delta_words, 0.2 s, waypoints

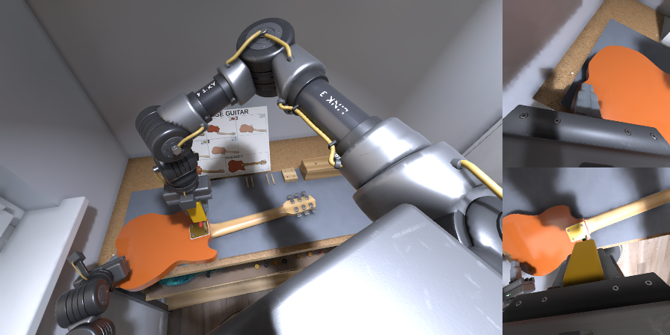R -159 522 300, 2 100 1, 98 -2 18, 42. L -432 672 204, -32 70 63, 89 0 45, 0. Base. Camera 747, 0 75 66, 100 0 0

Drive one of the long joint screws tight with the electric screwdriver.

R left 2 down 4 away 1 tipleft 1 close 10 L down 3 tipaway 0 B500500500
